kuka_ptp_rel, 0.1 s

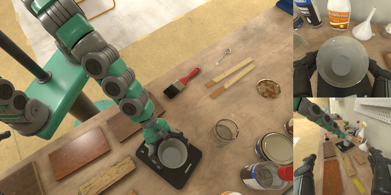R joints 68 -3 21 31 25 26 -20, 362 -352 1207, 72 57 -41, 66 -75 12, 126, tips 0 -75 146, 12 74 147, -12 74 147. L joints -22 11 -7 24 54 3 46, 733 -139 972, 64 -33 -69, -46 -89 0, 102, tips 0 61 145, 12 -58 147, -12 -58 147. Camera 749 -241 1621, -26 38 -89, 92 39 -10

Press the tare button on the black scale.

L: PTP_REL {A1 -0.94, A2 -0.32, A3 0.95, A4 0.46, A5 -0.39, A6 -0.37, A7 -0.94}
L: GRIP(126.0)
L: SET_thumb({thumb_x 0.0, thumb_y 3.3, thumb_z 0.1})
L: SET_index({index_x 0.0, index_y -1.6, index_z 0.1})
L: SET_middle({middle_x 0.0, middle_y -4.1, middle_z 0.1})
